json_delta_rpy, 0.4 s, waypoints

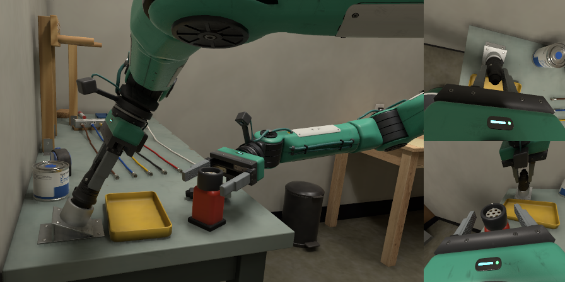R 624 93 92, 17 97 -17, 98 -18 0, 90. L 770 236 100, 29 34 -89, 82 -57 5, 35. Camera 292 642 320, 50 -84 -22, -85 -52 7

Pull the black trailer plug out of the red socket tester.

{"right": {"position": {"x": 0.0, "y": -0.4, "z": 0.0}, "rotation": {"roll": 0.0, "pitch": 0.1, "yaw": 0.0}}, "left": {"position": {"x": 6.0, "y": 7.8, "z": -22.1}, "rotation": {"roll": -0.2, "pitch": -0.1, "yaw": -0.1}, "grip": 0.00}}
